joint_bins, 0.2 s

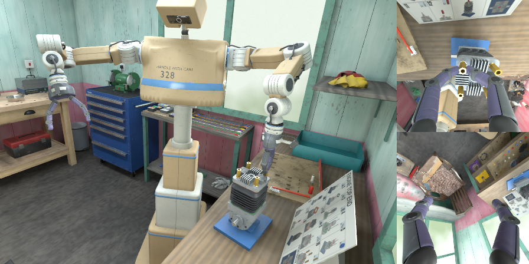R joints 63 71 -47 107 -83 3 15, 404 -372 1212, 30 33 -89, -35 91 22, 120, tips 0 -68 146, 0 68 147. L joints 103 43 -126 87 -63 10 -74, 416 382 1104, 0 0 -100, 89 -46 0, 8, tips 0 12 146, 0 -12 146. Torso joints 746. Base. Camera 1174 189 1519, -93 -8 -36, -11 99 6

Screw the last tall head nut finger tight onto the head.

128 128 128 128 128 128 128 242 128 128 128 128 128 128 127 128 130 127 126 127 44 0 128 128 128 128 128 128 128 128 128 128
